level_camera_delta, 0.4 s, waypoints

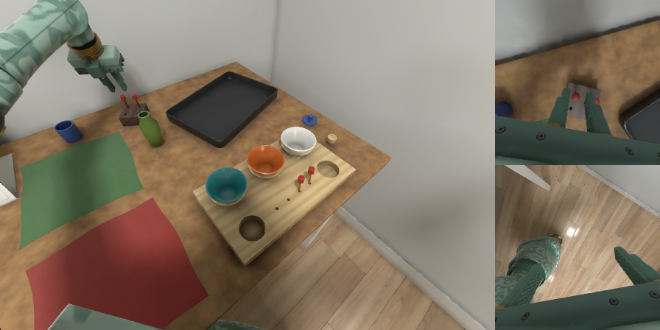R 505 176 16, 0 100 0, 98 0 -20, 110. L -396 335 571, -5 96 29, 99 0 16, 24. Base. Head 11 51. Camera 442, 0 78 62, 100 0 0

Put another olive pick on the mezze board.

R500500500 L500537499500500499500 B500500500
